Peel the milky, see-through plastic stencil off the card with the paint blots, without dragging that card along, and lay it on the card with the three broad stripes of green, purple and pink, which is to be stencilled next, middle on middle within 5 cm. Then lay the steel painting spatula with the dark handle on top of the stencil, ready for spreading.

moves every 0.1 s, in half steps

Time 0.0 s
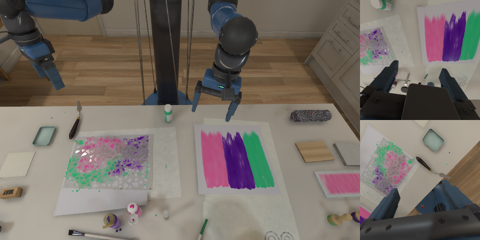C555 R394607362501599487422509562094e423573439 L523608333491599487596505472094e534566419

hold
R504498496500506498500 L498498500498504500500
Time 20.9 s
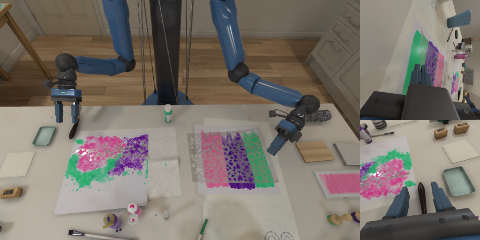C555 R388654352500565424400500500050e429655454 L590659326444556438432427495010e571639421

R501542478
R500538482500500500496
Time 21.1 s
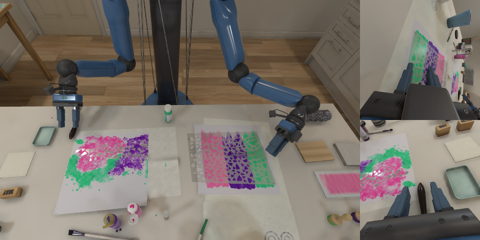C555 R388659349501565424400500499046e429655454 L590659326444556438432427495039e571639421

R500534488
R500530494498500500496
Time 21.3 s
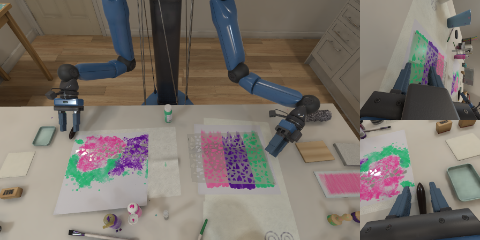C555 R388663348500565424400500499042e429655454 L590659326444556438432427495040e571639421

R500528496
R500516498500500500496
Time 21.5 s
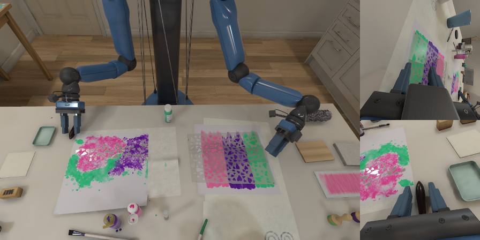C555 R388666347500564423400500499038e430655455 L590659326444556438432427495040e571639421

R500504500
hold
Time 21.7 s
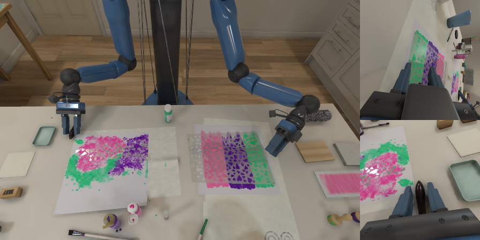C555 R388667347501564423400500499034e430655455 L590659326444556438432427495040e571639421

R500502500500500500496
hold
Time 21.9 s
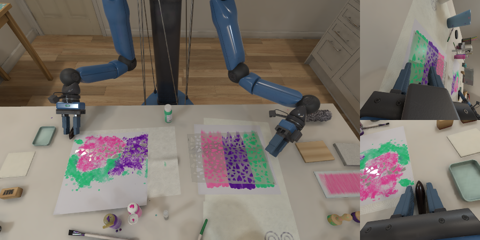C555 R388667347501564423400500499030e430655455 L590659326444556438432427495040e571639421

R498502502502500500496
hold
